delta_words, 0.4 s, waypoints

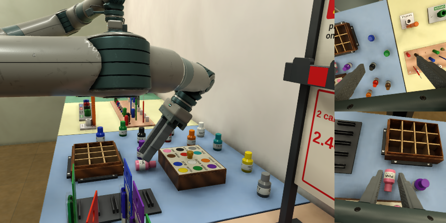R -52 302 685, -56 82 -14, -25 0 97, 38. L -192 94 981, 0 100 0, -24 0 97, 128. Base. Camera 353, 1 25 97, 100 -3 0

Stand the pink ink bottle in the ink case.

R right 1 down 31 tipaway 0 L right 0 tipaway 0
